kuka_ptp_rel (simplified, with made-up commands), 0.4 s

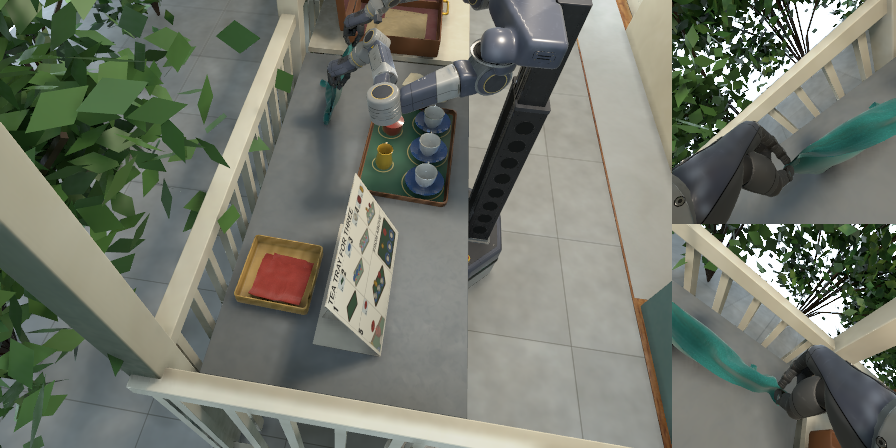R joints 63 67 -87 107 41 -68 44, 529 -240 192, 8 0 -100, 100 1 8, 0, tips 16 40 123, 17 55 124, 7 45 63, -10 43 56, -22 42 51. L joints 20 79 -93 94 38 -79 79, 541 18 191, 8 1 -100, -100 1 -8, 0, tips 16 -39 123, 17 -55 123, 7 -45 63, -10 -43 56, -22 -42 51. Torso joints 635. Base. Camera 309 1349 1270, 10 -56 -82, -98 -17 0

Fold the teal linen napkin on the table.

R: PTP_REL {A1 -1.83, A2 4.86, A3 6.02, A4 2.13, A5 5.14, A6 -5.51, A7 1.26}
L: PTP_REL {A1 1.00, A2 4.46, A3 4.57, A4 4.37, A5 3.94, A6 -5.95, A7 0.08}
